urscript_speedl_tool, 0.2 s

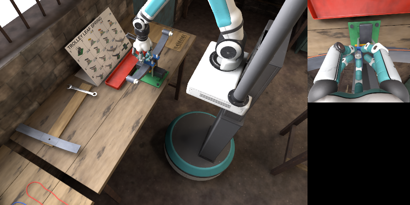R -63 903 881, 0 100 0, 100 0 8, 30, tips 0 -23 146, 21 -7 146, 14 19 147, -13 19 146, -22 -7 146. Base. Camera 1923, 0 85 53, 100 0 0

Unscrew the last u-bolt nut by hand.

speedl(in_tool([0.002, 0.000, -0.002, 0.00, 0.00, -0.07]), a=5)
rq_move(219)
set_thumb([0.000, 0.011, -0.001])
set_index([-0.021, 0.002, 0.003])
set_middle([-0.011, -0.018, 0.004])
set_ring([0.012, -0.012, -0.001])
set_little([0.019, 0.007, 0.000])
set_base([0.000, 0.000, 0.00])
